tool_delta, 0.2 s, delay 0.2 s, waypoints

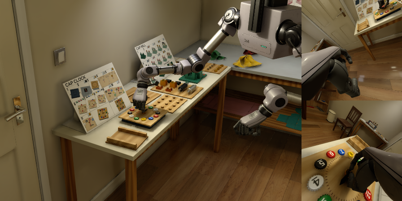R -42 991 1962, 2 100 -5, -22 -4 -97, 1, tips 15 33 109, 22 55 110, 5 45 63, -12 43 56, -28 41 51. L 437 864 1464, 0 100 0, 100 0 1, 28, tips 16 -17 109, 24 -76 110, 5 -43 74, -11 -40 65, -27 -38 59. Base. Camera 1037, 0 42 91, 100 0 0

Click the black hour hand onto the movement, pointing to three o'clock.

R501500501500500500503t500498500i500502500m500500500r500499501l500500500 L500501501500501501499t500499500i501500500m500500500r500500500l500500500 B500500500
